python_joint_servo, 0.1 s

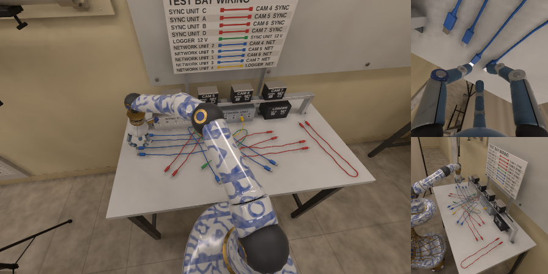R joints -10 66 54 61 -44 63 -128, 571 389 870, 3 21 -98, -100 -5 -5, 32, tips 0 -24 147, 20 12 147, -21 12 147. Torso joints 503. Base. Head -8 50. Camera 17 141 1523, 64 -9 -77, -14 -99 0
arm.servo_j([-0.175, 1.148, 0.935, 1.065, -0.770, 1.096, -2.234])
arm.gripper.move(0.032)
arm.move_thumb(0.000, -0.024, 0.147)
arm.move_index(0.020, 0.012, 0.147)
arm.move_middle(-0.021, 0.012, 0.147)
torso.move(0.503)
base.move(0.000, 0.000, 0.000)
head.move(-0.140, 0.872)

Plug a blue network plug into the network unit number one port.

arm.servo_j([-0.173, 1.157, 0.933, 1.071, -0.773, 1.076, -2.234])
arm.move_index(0.021, 0.012, 0.147)
